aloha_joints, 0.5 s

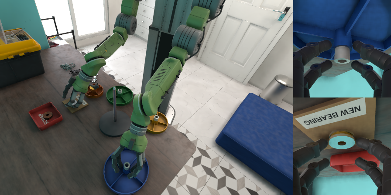R joints -2 -3 15 72 135 67 120, 560 -273 34, 47 -36 -81, 60 80 0, 43, tips 18 -29 146, 18 30 147, -18 30 146, -18 -30 146. L joints -8 36 2 33 157 41 100, 728 134 42, 58 4 -81, -7 100 0, 31, tips 19 23 147, 18 -24 146, -18 -24 146, -18 24 146. Torso joints 798. Base. Camera 932 227 632, -69 -21 -69, -40 91 12
[-0.147, 0.622, 0.032, 0.569, 2.736, 0.721, 1.739, 0.25, 0.019, 0.023, 0.147, 0.018, -0.024, 0.146, -0.018, -0.024, 0.146, -0.018, 0.024, 0.146, -0.039, -0.059, 0.265, 1.254, 2.359, 1.171, 2.100, 0.34, 0.018, -0.029, 0.146, 0.018, 0.030, 0.147, -0.018, 0.030, 0.146, -0.018, -0.030, 0.146, 0.798, 0.000, 0.000, 0.000]

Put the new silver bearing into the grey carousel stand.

[-0.146, 0.662, 0.003, 0.530, 2.739, 0.688, 1.756, 0.04, 0.019, -0.003, 0.136, 0.018, 0.011, 0.129, -0.018, 0.011, 0.131, -0.018, -0.011, 0.131, -0.035, -0.048, 0.258, 1.241, 2.363, 1.157, 2.106, 0.13, 0.018, -0.003, 0.138, 0.018, -0.008, 0.131, -0.018, -0.006, 0.133, -0.018, 0.006, 0.133, 0.798, 0.000, 0.000, 0.000]
